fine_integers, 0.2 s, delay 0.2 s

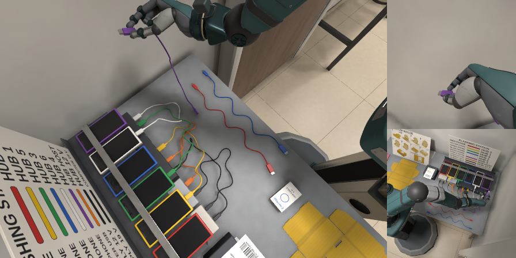R 618 392 367, 33 91 -24, 94 -35 0, 3, tips 16 35 123, 16 62 126, 6 45 62. Base. Camera 255 502 719, 27 -16 -95, -64 -77 -5
61810,39242,36739,-16732,-11627,-13025,344,1557,3499,12342,1567,6151,12551,612,4535,6234,0,0,0

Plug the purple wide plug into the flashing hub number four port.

62023,39191,36628,-16734,-11623,-13002,0,1584,4182,12128,1598,5407,12330,607,4544,6236,-32,0,3
